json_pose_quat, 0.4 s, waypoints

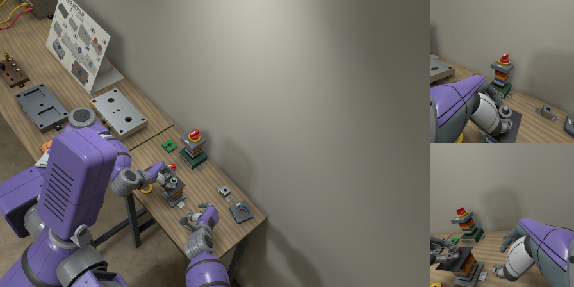R 484 -95 122, 5 72 -69, 100 -6 1, 15, tips 15 26 124, 16 69 126, 6 43 74, -10 40 66. L 495 49 113, 46 -47 -75, -71 -70 -1, 11, tips 19 -29 124, 16 -64 125, 7 -45 63, -10 -43 56. Base. Camera 52 -519 1310, 45 40 -80, 75 -66 9
{"right": {"position": [0.484, -0.095, 0.122], "rotation": [0.265, -0.669, -0.632, -0.288], "gripper": 0.015, "thumb": [0.015, 0.026, 0.124], "index": [0.016, 0.069, 0.126], "middle": [0.006, 0.043, 0.074], "ring": [-0.010, 0.040, 0.066]}, "left": {"position": [0.495, 0.049, 0.113], "rotation": [0.133, 0.863, -0.364, 0.325], "gripper": 0.011, "thumb": [0.019, -0.029, 0.124], "index": [0.016, -0.064, 0.125], "middle": [0.007, -0.045, 0.063], "ring": [-0.010, -0.043, 0.056]}, "base": [0.000, 0.000, 0.000]}

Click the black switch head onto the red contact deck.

{"right": {"position": [0.485, -0.095, 0.122], "index": [0.016, 0.068, 0.126]}, "left": {"position": [0.494, 0.048, 0.094], "rotation": [0.139, 0.859, -0.380, 0.315], "gripper": 0.000, "thumb": [0.017, -0.047, 0.118], "index": [0.018, -0.047, 0.119]}}
